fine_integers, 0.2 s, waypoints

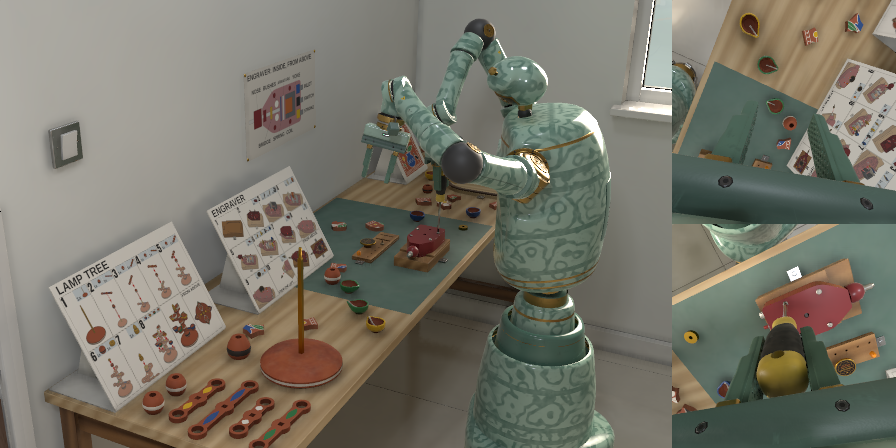R 325 -50 230, -5 1 -100, 43 90 -1, 31. L 455 332 374, 20 18 -96, 98 -1 21, 48. Base. Camera 117 2371 1079, 20 -91 -38, -98 -21 1
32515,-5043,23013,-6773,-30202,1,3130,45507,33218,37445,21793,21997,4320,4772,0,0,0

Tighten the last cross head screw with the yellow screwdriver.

32427,-5045,23898,-4230,-30613,97,33,45532,33210,37458,21798,22002,4311,4772,0,1,0
